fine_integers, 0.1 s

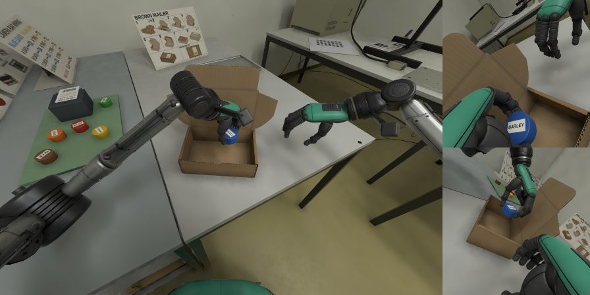R 547 -235 831, 8 24 -97, 32 91 25, 50, tips 15 14 124, 21 79 125, 4 80 125, -13 80 122, -27 82 109. L 549 -25 844, 6 -5 -100, -84 54 -7, 45, tips 15 -15 124, 24 -75 125, 6 -75 125, -10 -43 56, -22 -42 51. Base. Head 0 34. Camera 195 -1 1187, 66 0 -75, 0 -100 0
54666,-23546,83081,5180,30389,3898,5026,1517,1425,12441,2058,7922,12513,423,7979,12481,-1276,7968,12164,-2720,8182,10899,54877,-2538,84432,-14910,27341,-1113,4467,1539,-1513,12427,2369,-7504,12542,563,-7456,12527,-995,-4335,5601,-2205,-4150,5071,0,0,0,-18,6008

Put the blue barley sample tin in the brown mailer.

54659,-23518,83085,5181,30387,3911,5015,1477,1490,12426,2050,7922,12466,427,7985,12478,-1293,8028,12113,-2725,8199,10869,55008,-5155,81489,-14892,27323,-1212,2958,1618,-3106,12227,2282,-6771,12431,557,-6650,12324,-1022,-4266,5548,-2138,-4152,5150,7,19,0,-24,6016
